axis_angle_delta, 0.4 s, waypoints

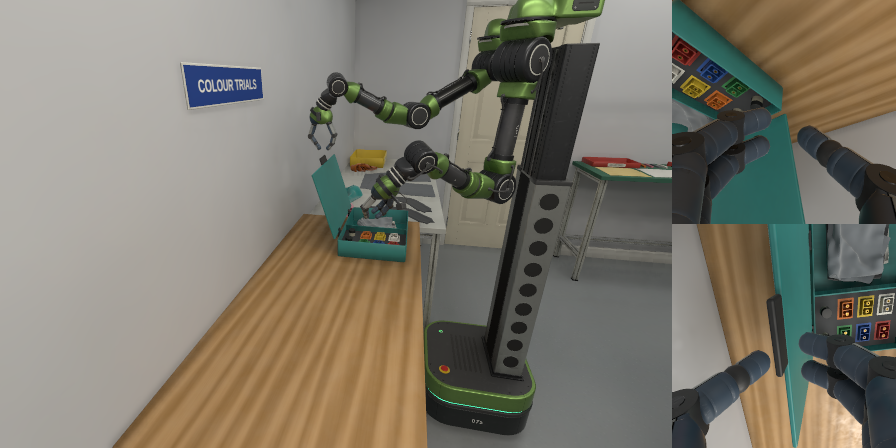R 722 76 1248, -7 0 -100, -100 -1 7, 21, tips 0 -19 144, 12 19 146, -12 20 146. L 484 402 1101, 37 -37 -85, 71 71 0, 19, tips 0 19 146, 12 -18 147, -12 -18 147. Base. Camera 377 1435 1494, 20 -90 -38, -98 -21 0

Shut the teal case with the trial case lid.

right position: 0.9 0.3 -3.1; rotation: -0.01 1.00 0.00 3.1; gripper: 2.5; thumb: 0.0 -0.3 0.2; index: 0.0 0.2 0.1; middle: 0.0 0.1 0.1
left position: 0.0 0.0 0.0; gripper: 1.9; thumb: 0.0 0.1 0.0; index: 0.0 0.0 -0.1; middle: 0.0 0.0 -0.1
base: 0.0 0.0 0.0
